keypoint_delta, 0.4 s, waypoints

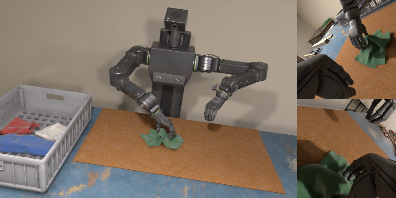R 157 766 1283, 2 100 0, 100 -2 0, 39, tips 13 14 104, 17 65 106, 3 65 106, -10 65 102, -24 66 92. L 369 680 1329, -8 99 -7, 72 11 68, 5, tips 13 -30 105, 17 -47 106, 3 -48 105, -10 -48 103, -23 -50 92. Base. Camera 807, 4 41 91, 99 -10 0

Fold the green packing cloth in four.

R500511516501501500501501500t500499500i500500500m500500500r500500500l500500500 L500500500503501503497500497t500500500i500500500l500500500
